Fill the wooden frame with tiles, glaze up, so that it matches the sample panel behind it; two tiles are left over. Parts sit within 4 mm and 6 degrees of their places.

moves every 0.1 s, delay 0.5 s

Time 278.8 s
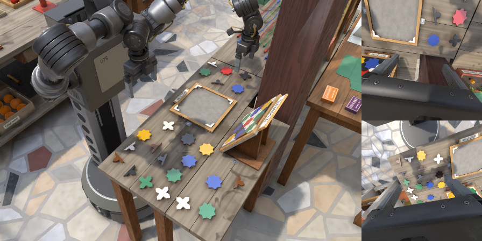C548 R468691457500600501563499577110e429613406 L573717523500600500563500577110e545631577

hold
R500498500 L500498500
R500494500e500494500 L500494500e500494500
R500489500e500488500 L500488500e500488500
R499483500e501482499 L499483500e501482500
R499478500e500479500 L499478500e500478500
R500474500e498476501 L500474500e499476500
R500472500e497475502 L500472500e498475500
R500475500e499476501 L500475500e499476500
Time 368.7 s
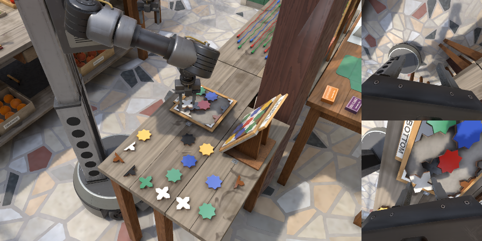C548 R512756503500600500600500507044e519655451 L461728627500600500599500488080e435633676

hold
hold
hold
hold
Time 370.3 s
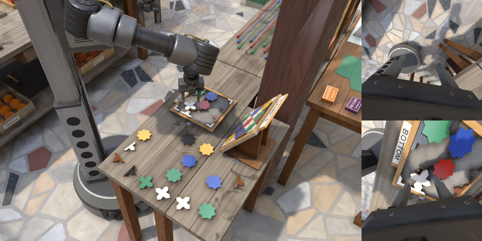C548 R514758505500600500600500509060e519655454 L461728627500600500599500489080e435633676

R500507500
R500513500500501501500
R500515499
R500512499500501500500
R500508500
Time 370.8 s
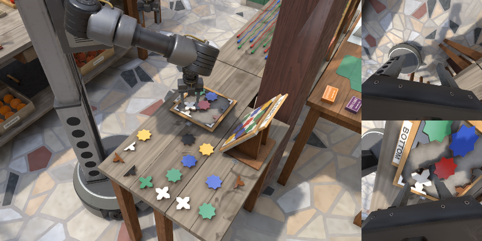C548 R513758505500600500600500508060e519655454 L461728628500600499599500489080e435633676

R500504500
hold
hold
R500499500500500500476
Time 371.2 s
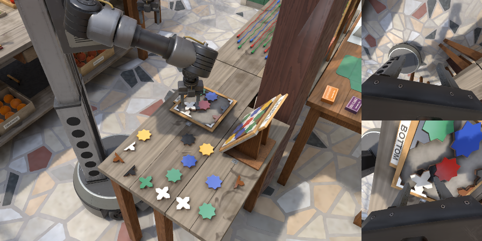C548 R513762505499600500600501507060e518658454 L461728628500600499599500488080e435633676

hold
hold
R500500500
R500499500
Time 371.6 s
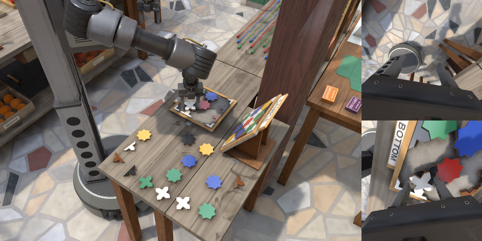C548 R513764505500600500600500507060e517659455 L461728628500600499599500488080e435633676

R500494500
R501488501
R507485507500499500500
R514485516500498500500
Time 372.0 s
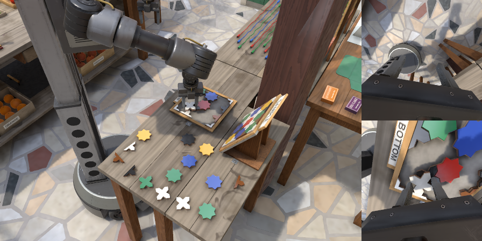C548 R513764505500600500600500507046e517659455 L461728628500600499599500488080e435633676

R522490525500496500500
R527497530499496500500
R525504529499495500500
R521507524500495499500
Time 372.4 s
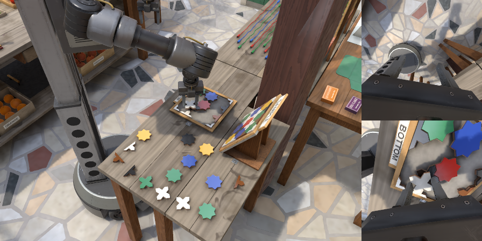C548 R514761505500600500600500507046e518658454 L461728627500600500599500488080e435633676

R514510515501496499500
R508511508
R503508503
R501503501
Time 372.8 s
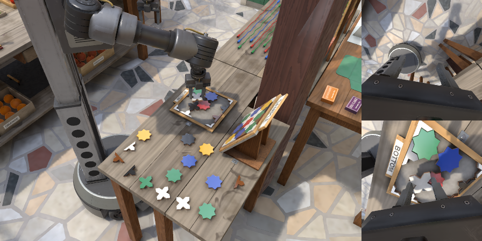C548 R523758515499600499599501512046e519655463 L461728628500600500599500489080e435633676

hold
hold
R500500500500499500500
R500503500
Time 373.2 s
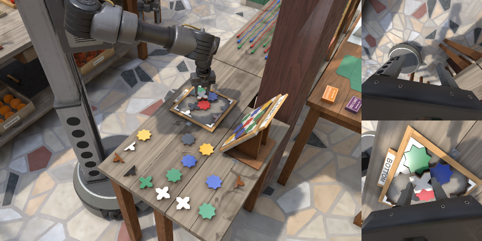C548 R528762521500600500599500516046e517656473 L461728628500600500599500488080e435633676

R500504501
R500505501
R500504500
R499504500
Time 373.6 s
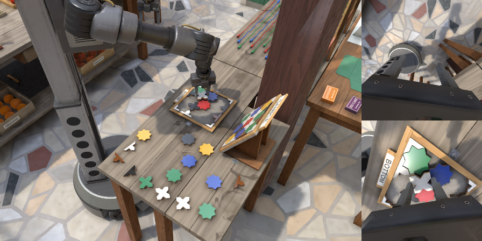C548 R528763521500600500599500516046e517657473 L461728628500600499599500488080e435633676

R499503500
R500502500
R500501499
R500501499
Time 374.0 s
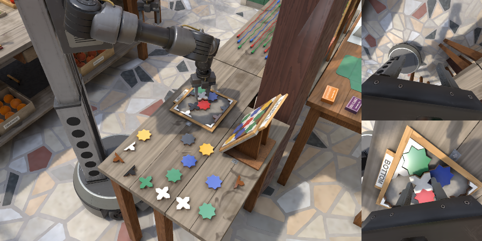C548 R529765521500600500598500517046e516658474 L461728628500600500599500489080e435633676

hold
hold
hold
R500500500500500500510
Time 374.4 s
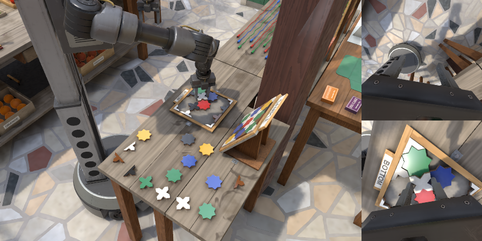C548 R528766521500600500598500517046e516659475 L461728628500600499599500488080e435633676

R500500500500500500507
hold
hold
R500495500
R500488500
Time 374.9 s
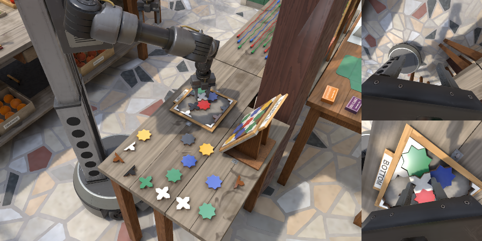C548 R528766521500600500598500517046e516659475 L461728628500600499599500488080e435633676

R496483493500501500500
R487483482500502500500
R478485468500505500492
R471490458500508500500
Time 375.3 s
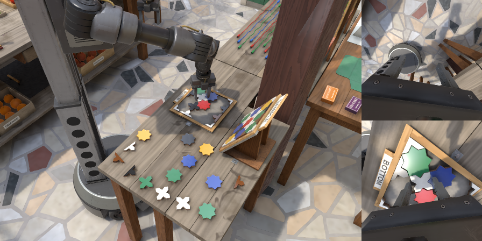C548 R528766521500600500598500517053e516659475 L461728628500600499599500488080e435633676

R468493452500510500500
R466495452500511501500
R466496452500511501500
R466498452500511501500
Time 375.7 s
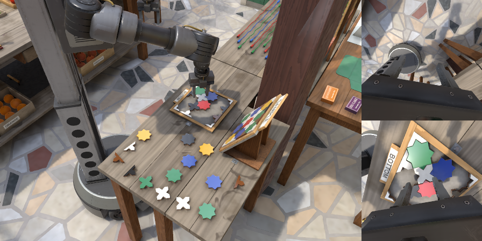C548 R525759517500600500599500515046e518655469 L461728628500600499599500488080e435633676

R466499451500510500500
R466499452500510500500e487499455
R465499451499510501500e484500455
R466500452499511501500e481500454
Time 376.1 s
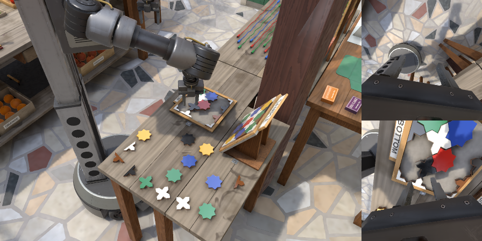C548 R512756498500600500600500501045e518655449 L461728627500600499599500488080e435633676

R465501451500511500500
R466501452500511500500
R466501452500510500500
R466502451500510500500
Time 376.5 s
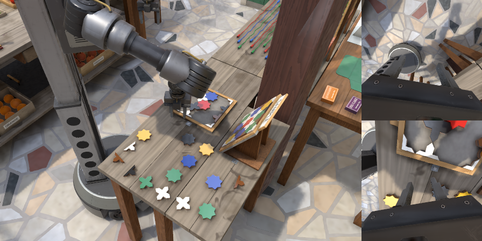C548 R498756478500600500599500486045e514655429 L461728627500600499599500488080e435633676

R465503451500510501500
R465503452500511501500
R466504452500511500500
R466505452500511500500
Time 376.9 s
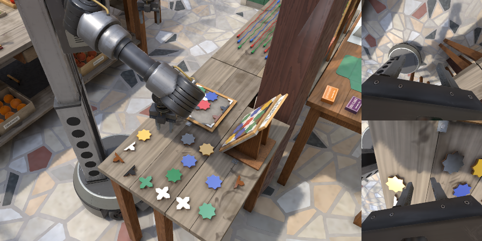C548 R484756459500600500596500471045e504656409 L461728628500600499599500488080e435633676

R468507455501510500500
R471508460501510500500
R477510467500509499500
R484511477500507499500
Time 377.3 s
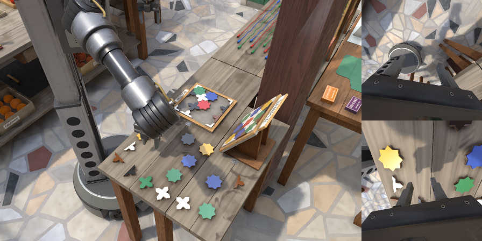C548 R469757439499600499590500457045e486653389 L461728627500600499599500488080e435633676

R492509487
hold
R499501500
R499500501
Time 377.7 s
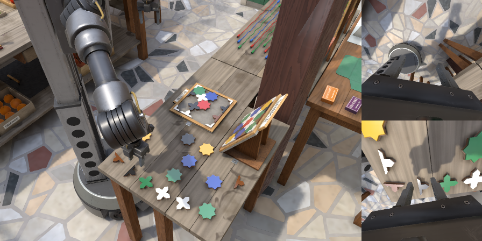C548 R457760421499600500583500444045e466646375 L461728627500600499599500489080e435633676

hold
R500501500
R499507499
R498513499
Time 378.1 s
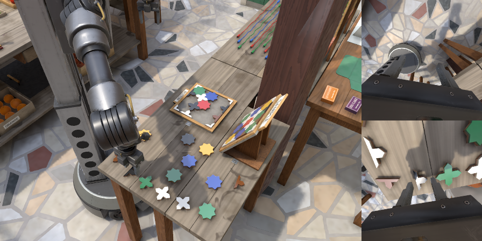C548 R454763416500600500580500441045e462645372 L461728627500600500599500489080e435633676

R499514499500501501500
R499511500
R500507500
R500504500
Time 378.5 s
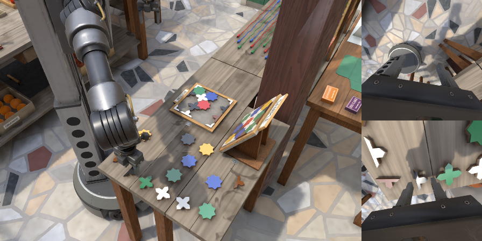C548 R453763416500600500580500441045e462645373 L461728627500600500599500488080e435633676

hold
hold
R500500500500500499476
hold
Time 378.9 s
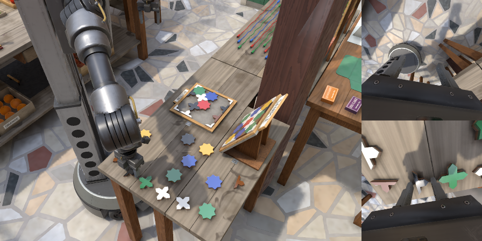C548 R453768416499600500580501440045e463649374 L461728627500600500599500488080e435633676

hold
hold
hold
hold
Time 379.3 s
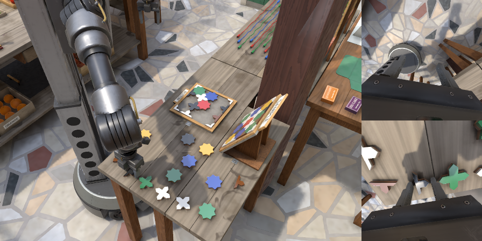C548 R453769416499600500580500440045e463650375 L461728627500600500599500488080e435633676

R500499500
R500494500
R501487502
R506481511
R512479522
R519482535
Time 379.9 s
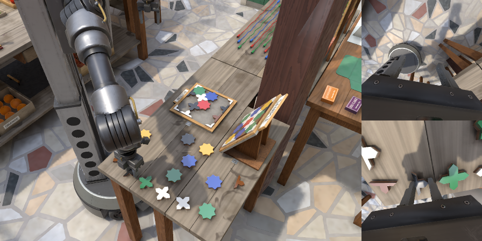C548 R453769416500600500580500440033e463650375 L461728627500600500599500488080e435633676

R525487545500499501500
R528491549
R528493550
R528494550
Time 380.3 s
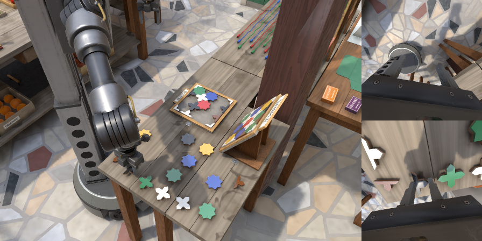C548 R454764418500600500580500440033e463647373 L461728627500600500599500488080e435633676

R527496550
R527497550e550514558
R528498552
R529499552
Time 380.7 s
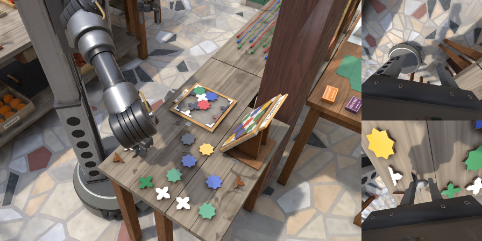C548 R463759434500600500580501441033e474652381 L461728627500600500599500489080e435633676

R528500551500499500500
R527500550
R527501550
R527501551500500499500
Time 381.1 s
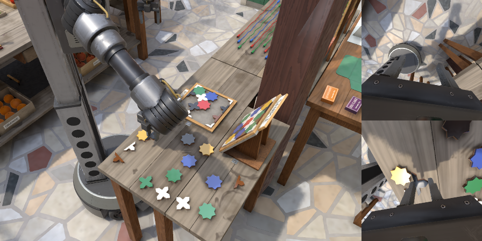C548 R474757455499600500580501441033e494660400 L461728627500600500599500488080e435633676

R527502550
R527503551
R527505549e509498549
R524507545500499500500e506499545
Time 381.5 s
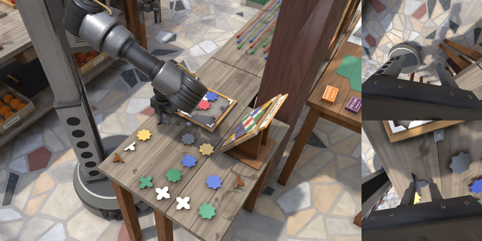C548 R486757475499600500581501441033e508662423 L461728628500600500599500488080e435633676

R521508538
R515509529
R510509519
R505506509
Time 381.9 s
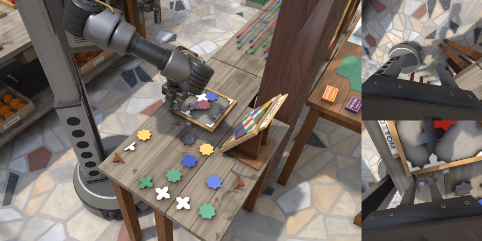C548 R497758496499600500581500441033e514663443 L461728628500600500599500488080e435633676

hold
R500500500
hold
hold
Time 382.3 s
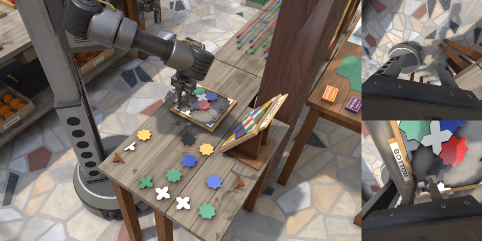C548 R506761512499600500582501442033e515663459 L461728628500600499599500488080e435633676

R500501500
R500503500
R499504500
R499504500
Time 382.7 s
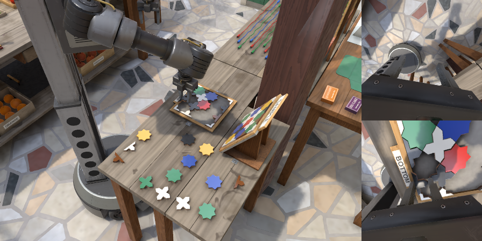C548 R507763515499600500582500442033e515664462 L461728627500600500599500488080e435633676

R500504500
R500504499
R500504499
R500503500
hold
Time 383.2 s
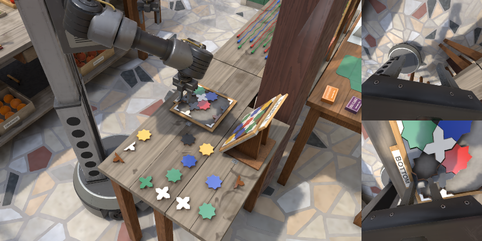C548 R507764515499600500582500442033e514665462 L461728628500600499599500488080e435633676

hold
hold
R500500499500500500510
R500500499500500500507
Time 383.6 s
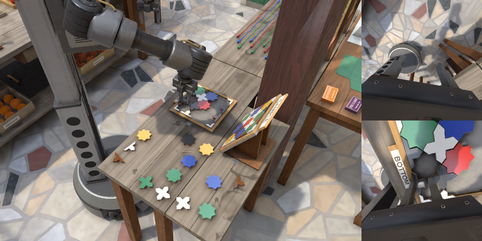C548 R507765514500600500582500442033e514666462 L461728628500600499599500488080e435633676

hold
hold
hold
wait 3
R500496500
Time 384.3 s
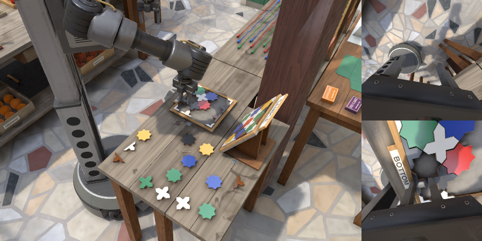C548 R507766514500600500582500442033e514666462 L461728628500600499599500488080e435633676

R500488500
R495483494
R487483484
R477486473500502500491
R469489464500503500500
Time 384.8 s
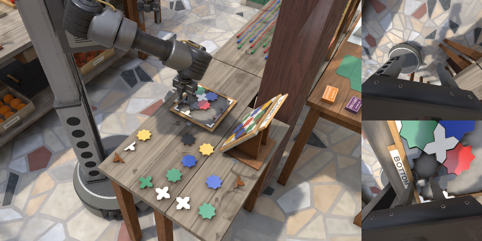C548 R507766514500600500582500442040e514666462 L461728628500600499599500488080e435633676

R464493458500503500500
R462495456500503500500
R463496457500504500500
R463498458500504500500
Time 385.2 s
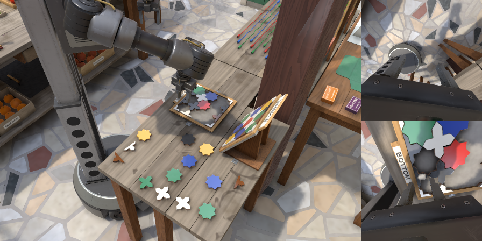C548 R505760512500600500582500442040e515663459 L461728628500600499599500488080e435633676

R463499457499504501500
R463499458499503501500
R463500457500503500500
R462501457500504500500e478506460
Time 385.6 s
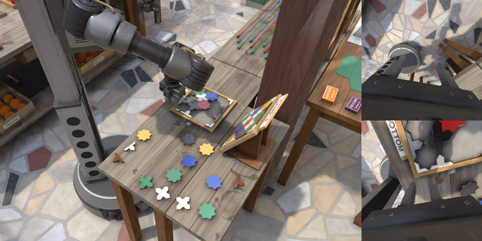C548 R491756496500600501579500439031e514664444 L461728627500600499599500488080e435633676

R462501457500504500500e474504456
R463501458500503500500e467503451
R461503457500503500500e455501439
R461504458501504501500
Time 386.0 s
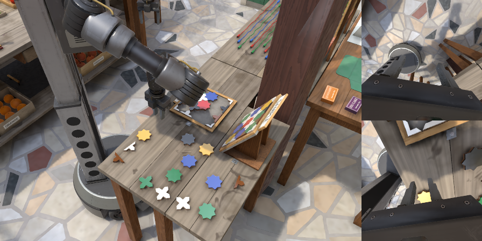C548 R476756479500600500576500434031e508667430 L461728628500600499599500489080e435633676

R463505460501504501500
R465505461501504500500
R468506462500503499500
R473507465500503499500
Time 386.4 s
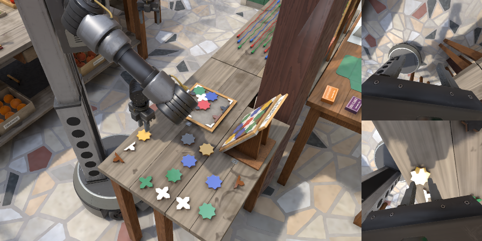C548 R461756462500600500572500431031e497669412 L461728628500600499599500488080e435633676

R478509471501503499500
R486511480
R492510489501501499500
R496506495
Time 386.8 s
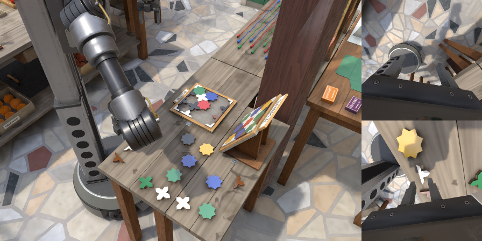C548 R445758445499600500568501427031e470665385 L461728627500600499599500488080e435633676

R499502499
hold
hold
R500507500
